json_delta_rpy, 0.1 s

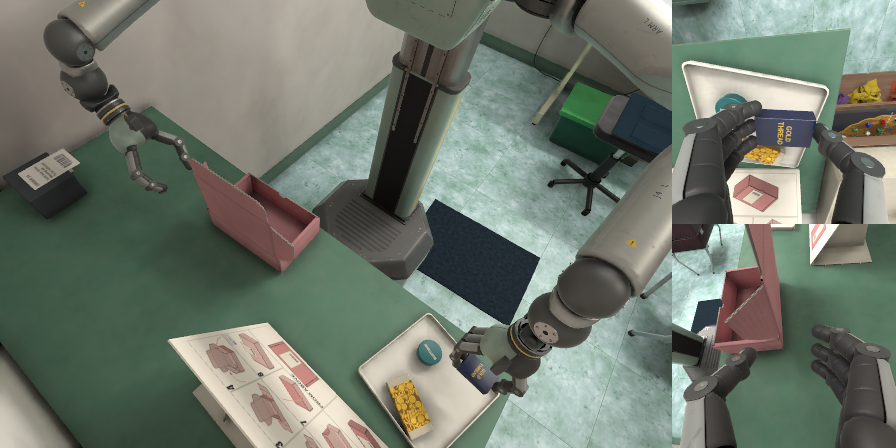R 656 -210 944, -7 73 -68, 100 4 -5, 61, tips 0 -40 145, 23 38 146, 0 38 146, -23 39 146. L 552 525 865, 13 -2 -99, 15 99 0, 60, tips 0 40 145, 23 -33 146, 0 -37 146, -23 -37 146. Base. Camera 867 364 1577, -46 -30 -84, -63 78 7

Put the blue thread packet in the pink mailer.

{"left": {"position": {"x": -1.6, "y": -10.2, "z": 16.0}, "grip": 0.36}}
